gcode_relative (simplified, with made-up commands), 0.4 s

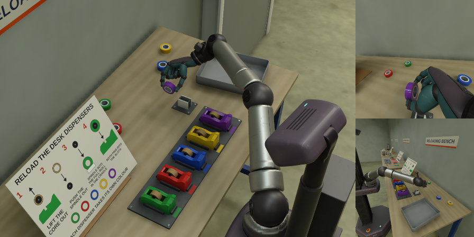R 605 -337 101, -1 70 -71, 100 1 0, 29, tips 15 17 124, 15 76 125, 6 45 63, -10 43 56, -22 41 51. Base. Camera -155 934 1440, 35 -61 -72, -87 -50 0

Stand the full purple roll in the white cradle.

G91 G1 X-10.2 Y-4.5 Z-1.3 A0.0 B0.0 C0.0 S13.6
